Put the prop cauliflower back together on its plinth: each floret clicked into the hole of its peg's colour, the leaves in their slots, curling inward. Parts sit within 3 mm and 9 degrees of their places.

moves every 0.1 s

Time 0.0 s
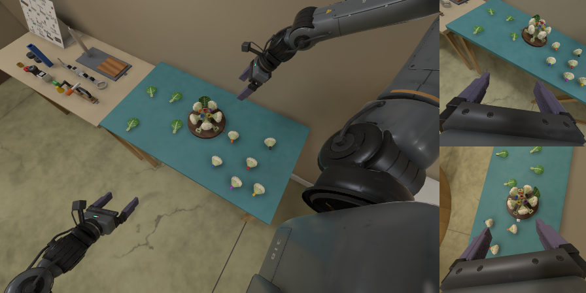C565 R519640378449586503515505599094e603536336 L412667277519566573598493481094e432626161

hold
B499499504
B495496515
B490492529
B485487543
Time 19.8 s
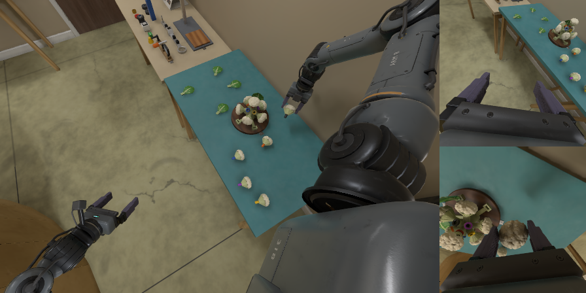C566 R588686385490599488587503452060e603560342 L416667272518566573598493482094e436626156

R479491548506499496500
R477493547507498496500
R475495547507497496500
R474499546507498496500
R472502543508498495500
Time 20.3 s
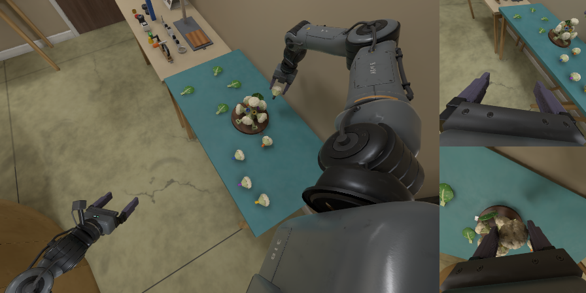C566 R574682411497600500589503455060e591577347 L416667272518566573598493482094e436626156

R468507539509497494500
R466512533509497494500
R471517516507498495500
R479519500504499496500
R488518490502499498500
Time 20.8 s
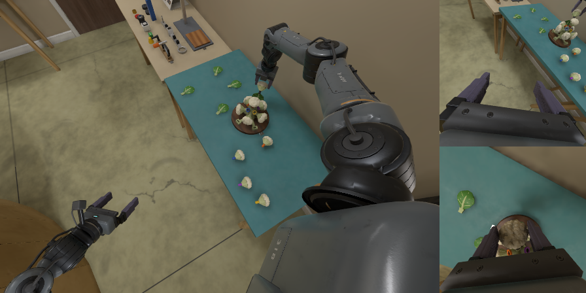C566 R560692426506599512591500458060e574593353 L416670275519566573598493481094e436628160

R491514487
R496508492
R498504497
hold
hold
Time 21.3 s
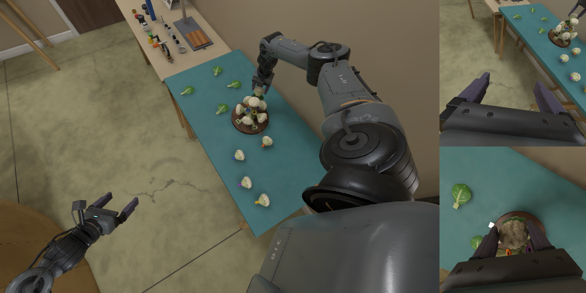C566 R556694419506599513591500459060e576591349 L416667272518566573598493482094e436626156

hold
R499501497
R498503494501500500500
R497505493
R497505494
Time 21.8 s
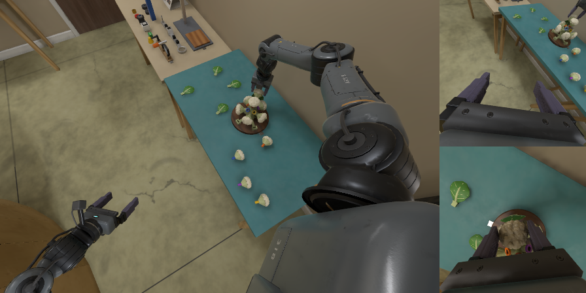C566 R555695417506599513591500459060e578590349 L416667272519566573598493482094e436626156

R497505494
R498505495
R498505494
R497505494
R497505494
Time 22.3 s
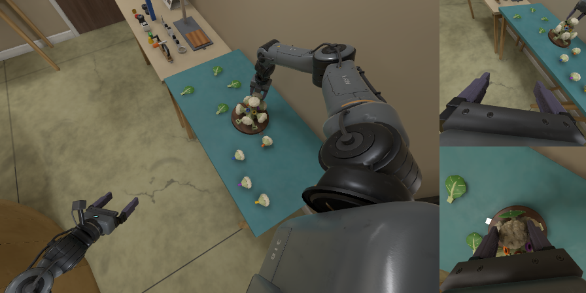C566 R554698413506599514591500459060e580591348 L416667272518566573598493482094e436626156

R497505494
R495507491499499501500
R493509488498499501500
R490512484496499501500
R487515479495498501500
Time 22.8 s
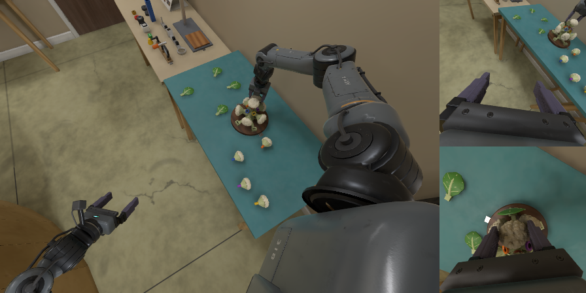C565 R549700414506599513592500460060e576592350 L413667274518566573598493482094e433626157

R487516477
R486517476495498502500
hold
hold
R493509488497499502500
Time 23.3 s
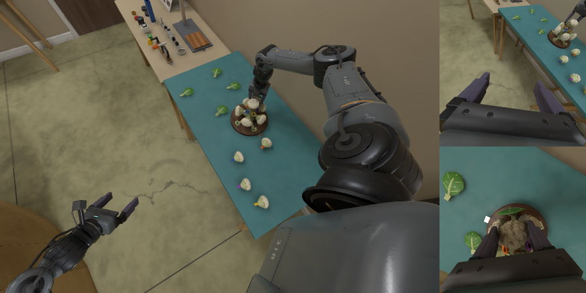C565 R549700414506599514592500460060e576592350 L413668274518566573598493482094e433626157

R499501497499500501500
R500500499500500501500
hold
hold
R499499499500500500500
hold
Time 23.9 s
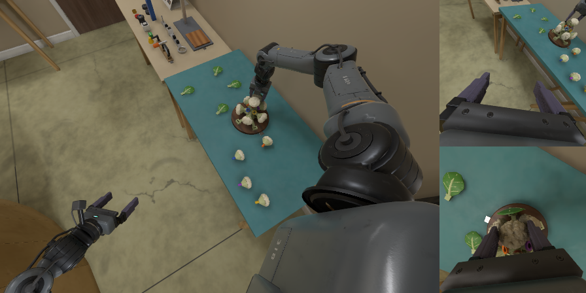C566 R554699412505599514591501459060e581591348 L416667272518566573598493482094e436626156

R500500500
hold
hold
hold
R500500500500500500510
R500500500500500500507
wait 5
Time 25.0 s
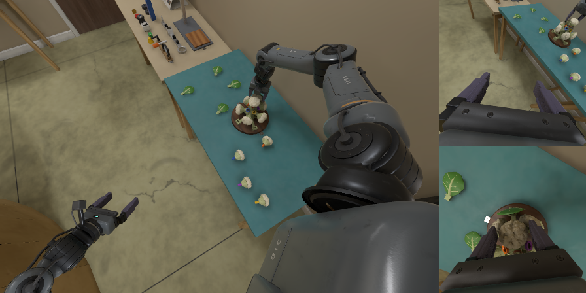C566 R553699412505599514591501459067e581591348 L416667272518566573598493482094e436626156

R502492503
R503483506
R504475509
R504472509
R506471500499493501500
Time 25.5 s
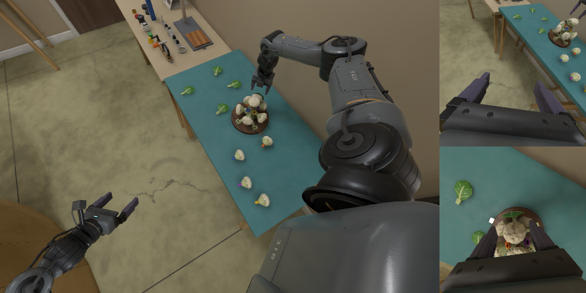C566 R555688415504599514592501461067e583586349 L416667272518566573598493482094e436626156

R506470486497484502500
R507476469497475503500
R505485457497469504500
R504493448497469504500
R503497444498471505500
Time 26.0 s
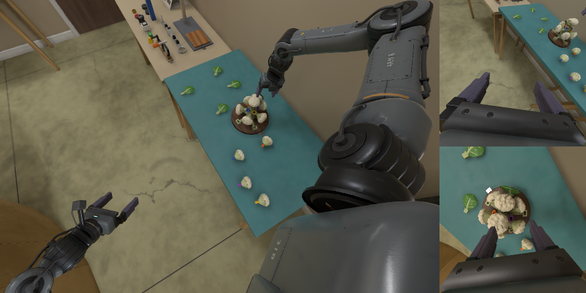C566 R558678395493599509599506510067e599564344 L416667272519566573598493482094e436626156

R504501442498473505500
R505504443499475505500
R504506444500477506500e510478489
R504508444500478505500
R503509445501479505500
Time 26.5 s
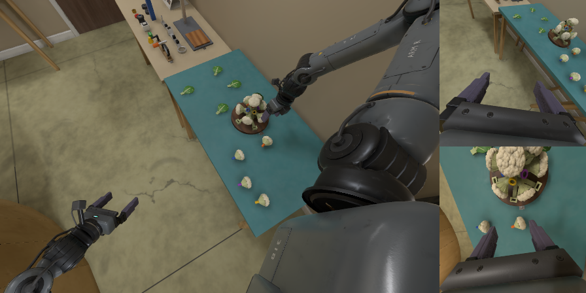C566 R561681363482598502584514553067e605549338 L416667272519566573598493482094e436626156

R503510446501480505500
R504512445501481505500
R503513446502481505500
R503513446503480506500
R503514446503480506500
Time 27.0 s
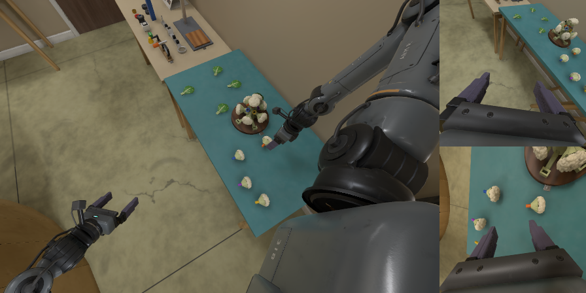C566 R562688333472596498556518581067e605548338 L416667272518566573598493482094e436626156

R503515446503480506500
R502515447504480506500
R501516448505479506500
R501517447505478507500
R501518447506477508500
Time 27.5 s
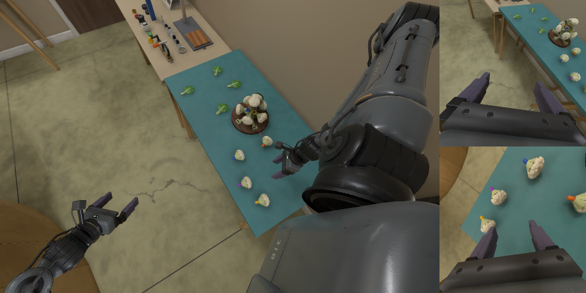C566 R563696304462592493518515597067e603563342 L416667272518566573598493482094e436626156

R500519448507475509500
R499520452508475509500
R497520456508477509500
R496519467507482507500
R496517479505489505500
